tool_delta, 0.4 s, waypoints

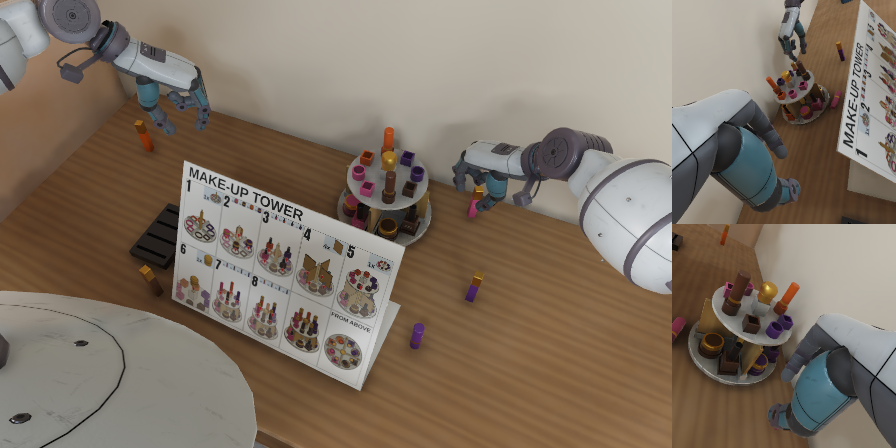R 260 790 658, -8 99 9, -59 -11 80, 20, tips 21 30 153, 22 86 155, 8 54 93. L -285 636 702, 0 100 0, -98 0 -20, 17, tips 22 -32 153, 23 -84 155, 9 -54 92. Base. Camera 923, -1 80 60, 100 1 0

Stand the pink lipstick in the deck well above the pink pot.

R558490507491502448501t500500500i499500500m500500500 L500500500500500500499t500500500i500500500m500500500 B500500500
